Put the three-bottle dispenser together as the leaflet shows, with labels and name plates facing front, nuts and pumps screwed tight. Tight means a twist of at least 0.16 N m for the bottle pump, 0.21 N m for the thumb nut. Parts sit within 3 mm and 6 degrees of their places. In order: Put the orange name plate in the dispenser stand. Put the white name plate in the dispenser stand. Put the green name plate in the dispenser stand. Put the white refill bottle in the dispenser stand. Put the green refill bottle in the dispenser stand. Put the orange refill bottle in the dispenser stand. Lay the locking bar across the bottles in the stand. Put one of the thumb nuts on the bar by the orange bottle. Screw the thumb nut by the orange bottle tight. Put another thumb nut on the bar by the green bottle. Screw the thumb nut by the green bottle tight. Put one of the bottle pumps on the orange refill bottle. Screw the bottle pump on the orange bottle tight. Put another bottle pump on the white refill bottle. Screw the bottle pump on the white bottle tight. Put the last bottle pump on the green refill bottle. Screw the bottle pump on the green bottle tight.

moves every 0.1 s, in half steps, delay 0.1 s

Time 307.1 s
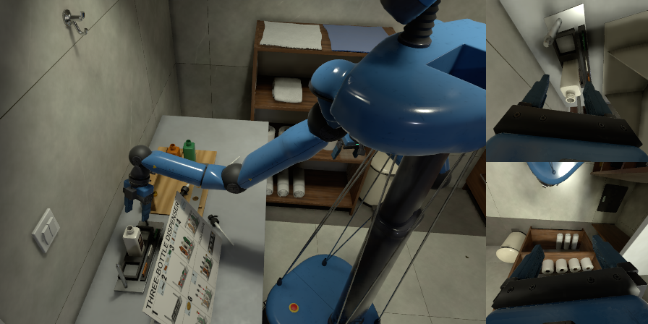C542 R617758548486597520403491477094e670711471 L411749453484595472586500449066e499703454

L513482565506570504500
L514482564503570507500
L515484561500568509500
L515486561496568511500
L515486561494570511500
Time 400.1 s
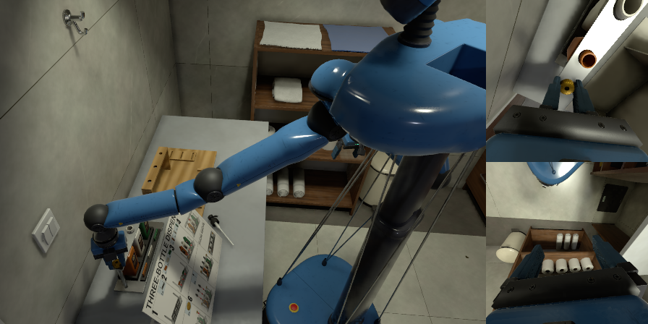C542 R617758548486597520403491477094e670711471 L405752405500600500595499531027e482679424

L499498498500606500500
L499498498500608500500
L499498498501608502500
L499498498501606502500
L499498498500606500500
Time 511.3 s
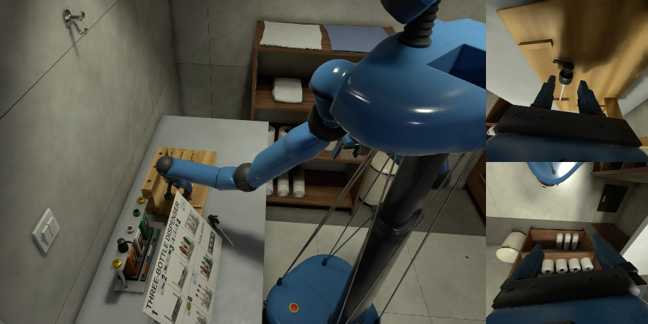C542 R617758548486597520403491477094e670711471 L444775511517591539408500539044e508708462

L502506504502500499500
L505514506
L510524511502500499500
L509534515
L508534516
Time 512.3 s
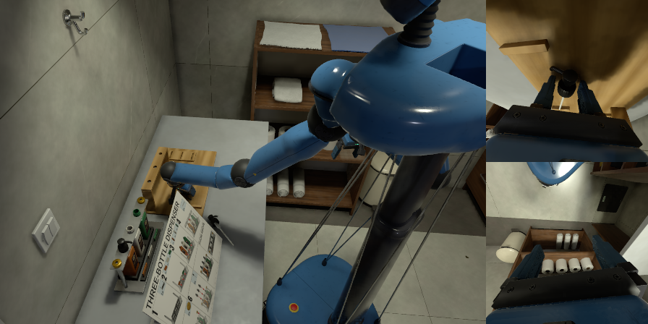C542 R617758548486597520403491477094e670711471 L446786516517590540408500539044e506706464

L500498500500500500475
hold
hold
hold
hold
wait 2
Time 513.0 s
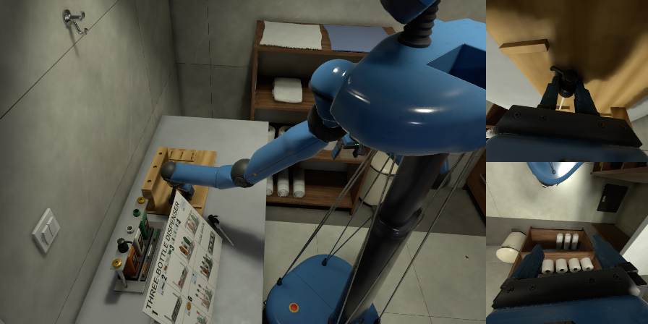C542 R617758548486597520403491477094e670711471 L446786516517590540408500539031e506706464

hold
L500488500
L499474498
L499454494494500505500
L495436489487502510500
L491426480482502513500
L485422474476502515500
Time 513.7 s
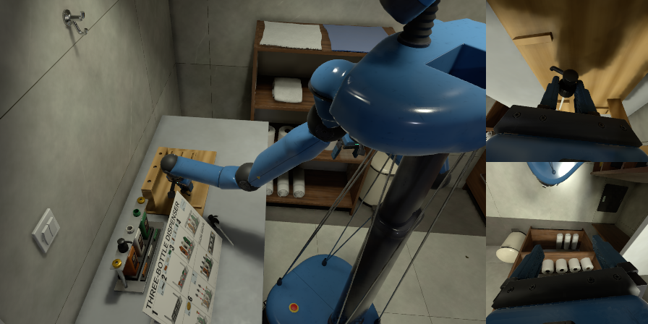C542 R617758548486597520403491477094e670711471 L445776515513593535408498539031e511709463

L481426465473504517500
L479430459473504517500
L476436454471502518500
L474442450471502518500
L474446448471504518500
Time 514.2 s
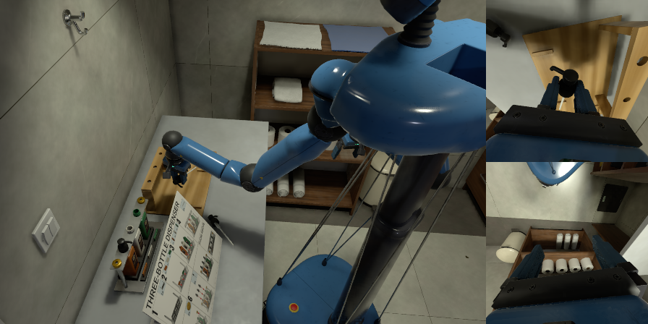C542 R617758548486597520403491477094e670711471 L441758506500599515410493542031e513711464

L470450446468504517500
L469454444468502517500
L469456444469502519500
L470458441468504517500
L470460441468504517500
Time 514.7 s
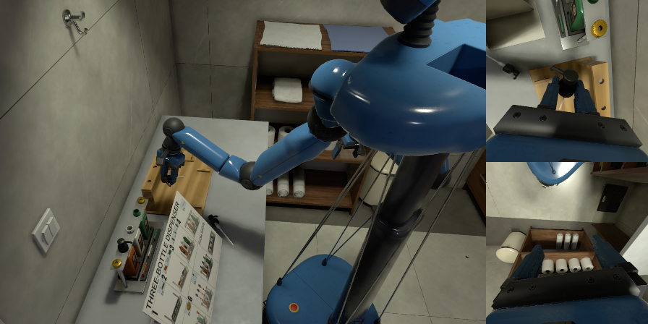C542 R617758548486597520403491477094e670711471 L433743489481597484412491547031e512710465

L469460439468502517500
L469462437468502517500
L469462437468502517500
L469464437468502517500
L468462436467502515500
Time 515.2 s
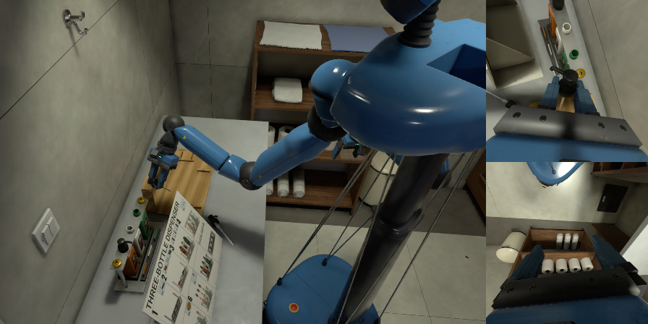C542 R617758548486597520403491477094e670711471 L424732472466584457415492552031e512710465

L467460434467502515500
L467460434470502516500
L466460432469502514500
L465458430469500514500
L465456430471500514500
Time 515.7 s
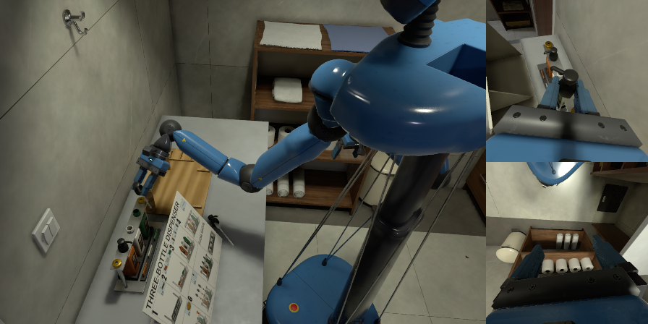C542 R617758548486597520403491477094e670711471 L415721454455562436417496555031e512710462

L470464435476500511500
L475474447482502508500
L483486464487502506500
L491496480493500503500
L496500491
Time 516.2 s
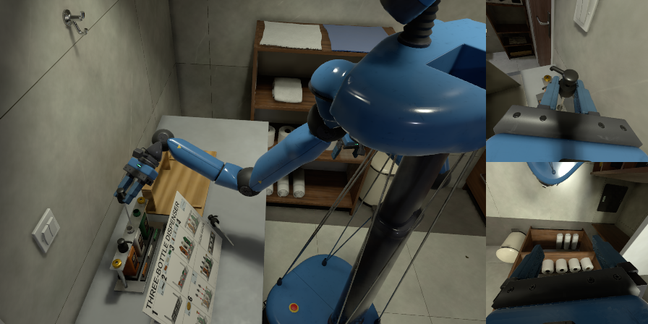C542 R617758548486597520403491477094e670711471 L407713438450544425417500556031e510710458

hold
hold
hold
hold
L500504500503500501500
L498510501504500500500
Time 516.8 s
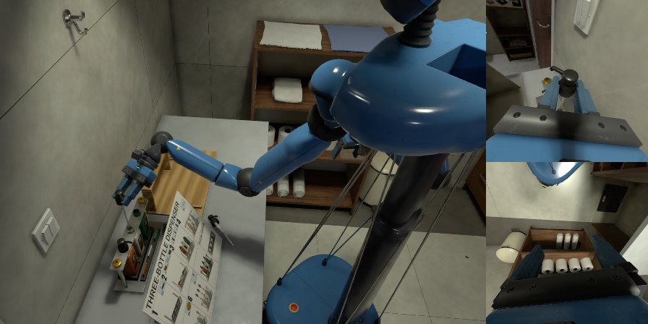C542 R617758548486597520403491477094e670711471 L407713437449543425417500556031e510710458

L498514501
L500518500
L502532499
L500546500
L500558500
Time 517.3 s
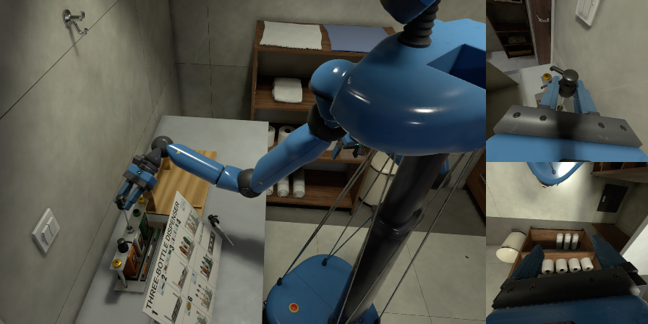C542 R617758548486597520403491477094e670711471 L407720437450544426417499556031e511711458

L501566502
L501570502
L500568500
L500562500
L500552500
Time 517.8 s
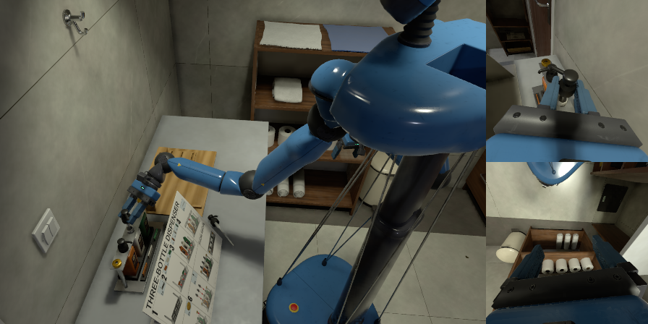C542 R617758548486597520403491477094e670711471 L407736437450544425417499556031e513712457

L501536502
L501522502
hold
hold
hold
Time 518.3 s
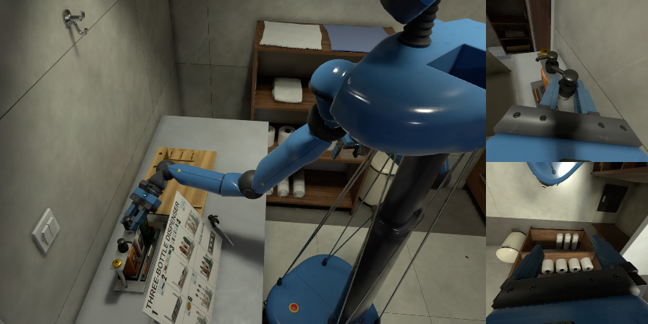C542 R617758548486597520403491477094e670711471 L407745437449544426417499556031e512712457

hold
L501502497
L501504497
L500506500
L500508500
L500510500
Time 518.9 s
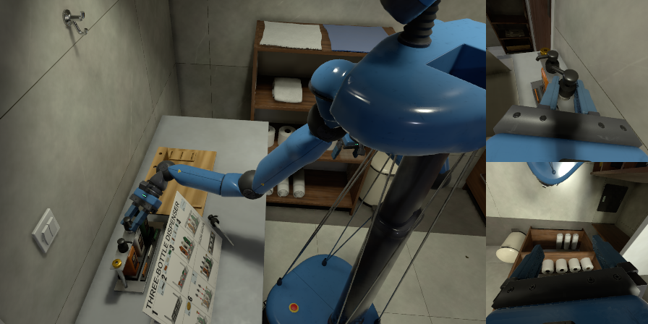C542 R617758548486597520403491477094e670711471 L407746437450544426417499556031e512712457

L500510500
L500508500
hold
hold
L500500500
